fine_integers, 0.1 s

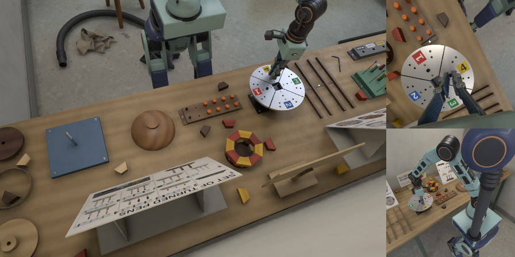R 403 246 946, 0 0 -100, -95 30 0, 10. Base. Camera 855 -318 1662, -40 22 -89, 34 94 8
40256,24616,94564,18609,-25268,47,1016,0,0,0

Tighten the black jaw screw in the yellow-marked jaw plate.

40256,24616,94463,18630,-25233,74,2265,4,-4,-1
